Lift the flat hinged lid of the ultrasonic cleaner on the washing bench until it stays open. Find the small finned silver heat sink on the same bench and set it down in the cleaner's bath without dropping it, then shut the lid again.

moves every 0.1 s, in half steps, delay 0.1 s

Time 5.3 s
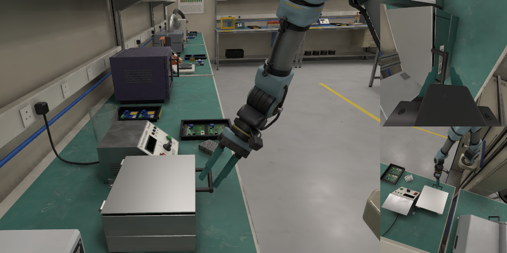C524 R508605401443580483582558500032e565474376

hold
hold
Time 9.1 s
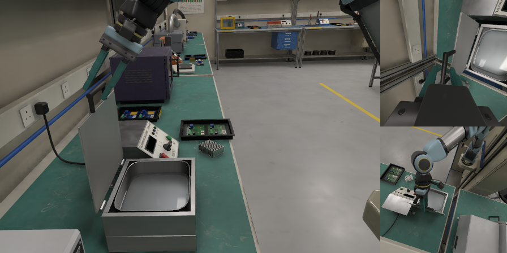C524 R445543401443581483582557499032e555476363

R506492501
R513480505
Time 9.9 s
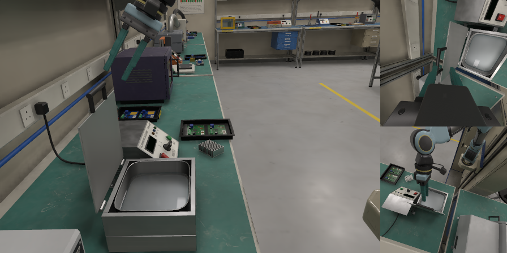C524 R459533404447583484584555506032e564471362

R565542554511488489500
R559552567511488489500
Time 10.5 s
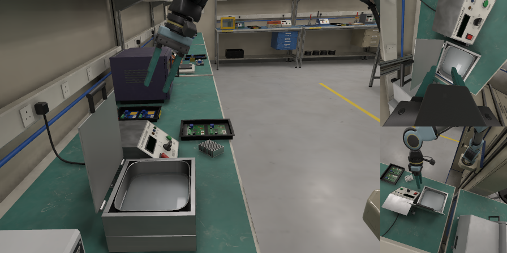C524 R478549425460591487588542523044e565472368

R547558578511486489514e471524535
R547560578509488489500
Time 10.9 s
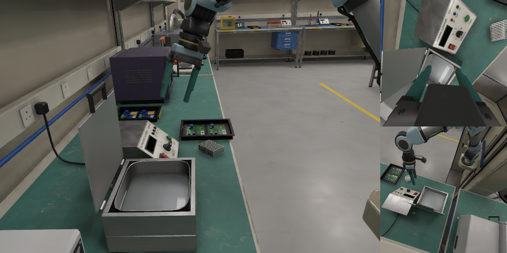C524 R488562441469595490588533534067e559477376

R547558576509486487508
R547558576509486487500
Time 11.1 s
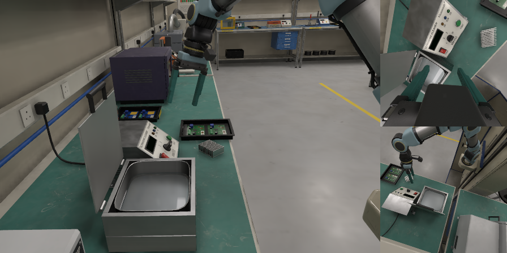C524 R493569450474596492587527540077e556481382

R547558578509486487500
R547558578507486489500
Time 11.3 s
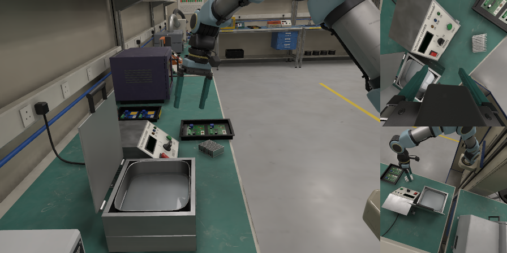C524 R498575458479598493586522546079e554485387

R547560576507486487500
R547560576507486487500
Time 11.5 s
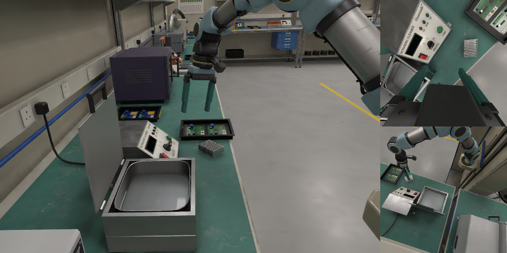C524 R503582467483598494585517551079e553489393

R545564574507486487500
R545568570507486487500
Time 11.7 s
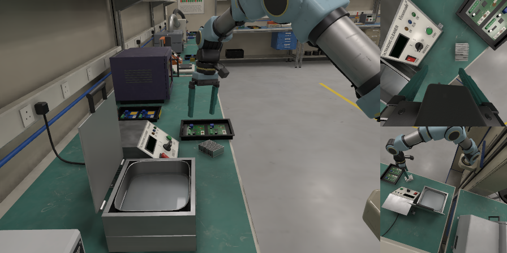C524 R508589475489599496582512555079e551495399

R538570561507486487500
R533566549505488489500
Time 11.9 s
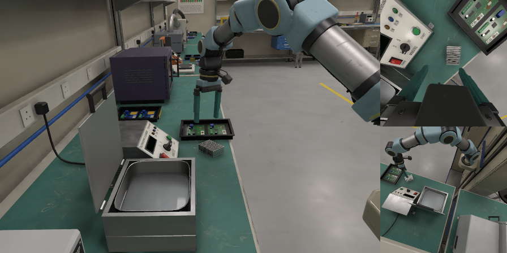C524 R512597483494600498580506560079e550501405

R521558534503490492500
R512544519503492494500
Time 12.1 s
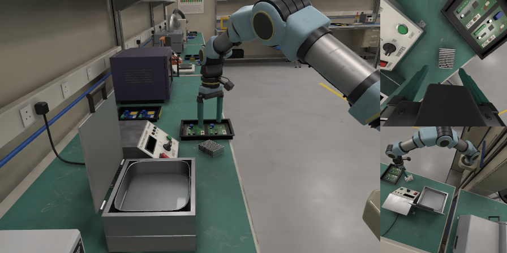C524 R515604488498600499577503564079e549507410

R505528506
R502514500502498498500
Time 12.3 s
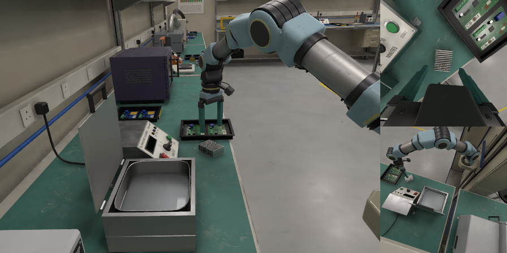C524 R516608489500600500575501566079e548511412

hold
hold
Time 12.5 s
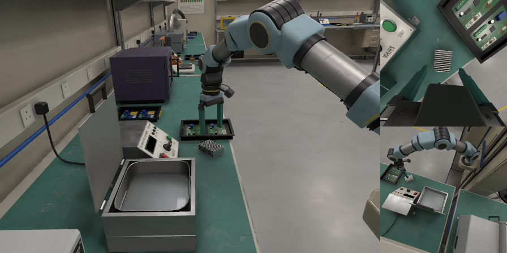C524 R516610489500600500575500566079e548511412

R502498500
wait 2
R500512498
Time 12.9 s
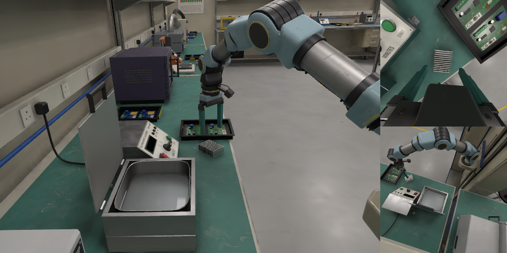C524 R516610489500600500575500566079e548512412

R500528498500502500500
R500548496
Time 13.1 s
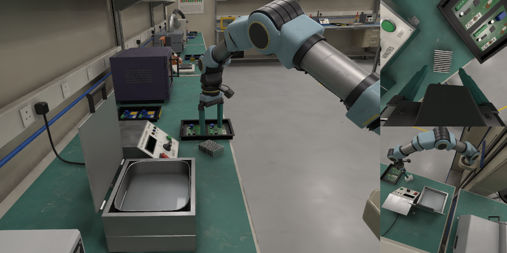C524 R516611489500600500575500566079e547512413

R500558498e487528507
R500556498e487530509
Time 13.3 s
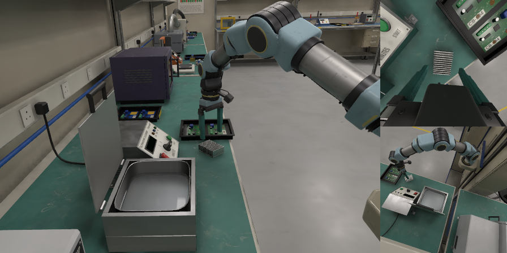C524 R516616489500600500576500565079e547514413

R500546500e491526509
R502536500
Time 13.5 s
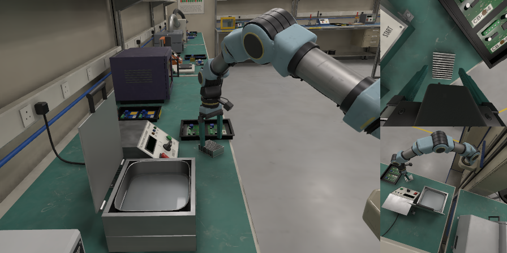C524 R516622489500600500576500565079e545518414

R502528500
R502516498
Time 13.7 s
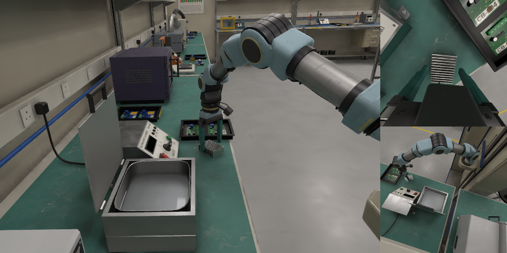C524 R516627489500600500576500565079e544520415

hold
hold
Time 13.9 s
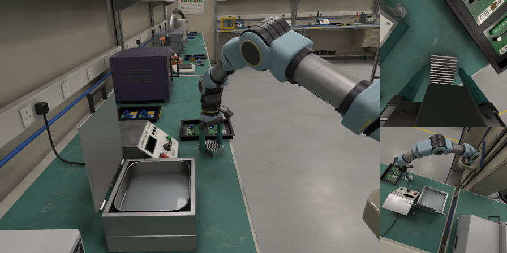C524 R516629489500600500576500565079e544521416

R500496500500500500460
R500498500500502500460
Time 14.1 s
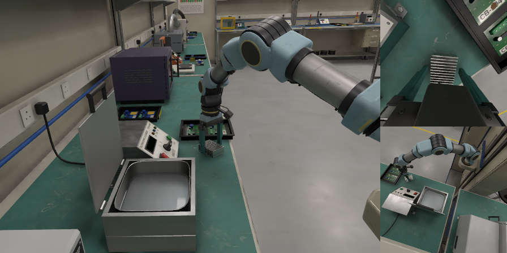C524 R516629489500600500576500565079e544521416

R502498500500502500460
R502498498500500500460
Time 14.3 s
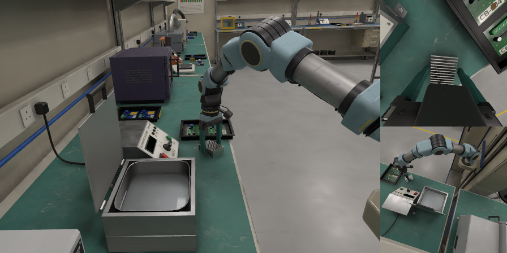C524 R516629489500600500576500565069e544521416

R502496500500500500460
R500496500500500500490
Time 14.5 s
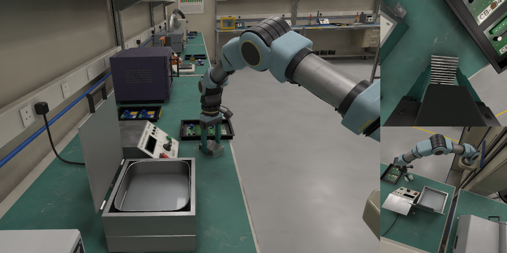C524 R516629489500600500576500565060e544521416

R500498500500500502490
R500498498500500502490
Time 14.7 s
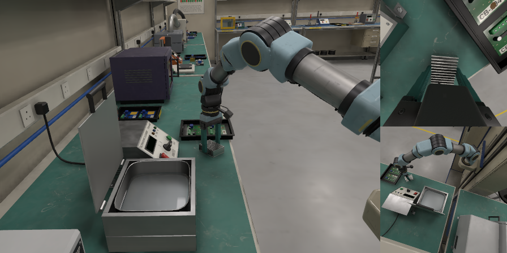C524 R516629489500600500576500565059e544521416

R502498498500500500500
hold
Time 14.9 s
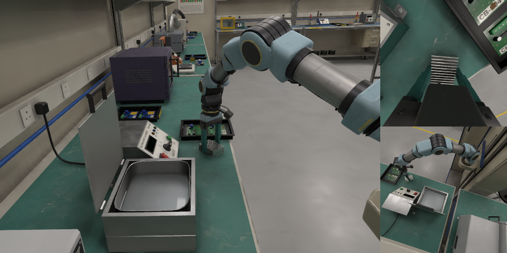C524 R516629489500600500576500565059e544521416

hold
hold
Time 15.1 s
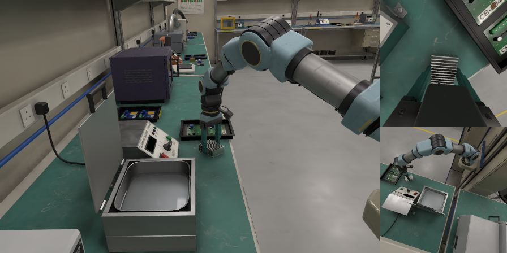C524 R516629489500600500576500565059e544521416

hold
R500484500
R500466500
R500440498
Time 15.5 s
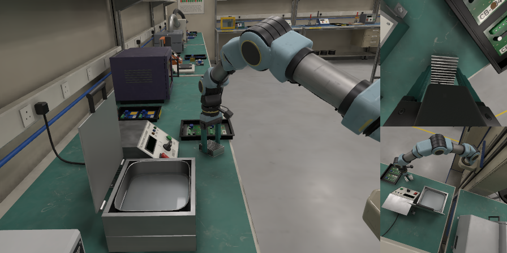C524 R516628489500600500576500565059e544521416

R500422496
R497404488500504500500
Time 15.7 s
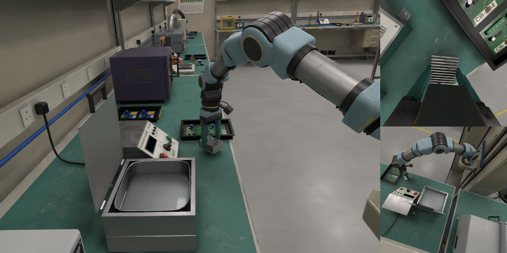C524 R516623489500600500576500565059e545518415

R490400477500510500500
R480406458500514500500
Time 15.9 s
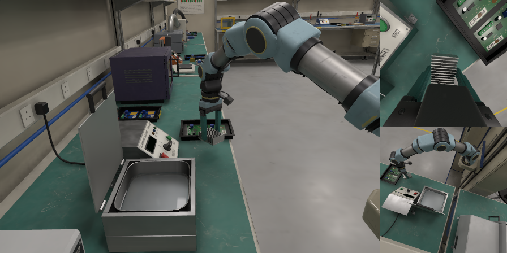C524 R515613488500600500577500564059e546512412

R472418440500518500500
R467438423500520500500
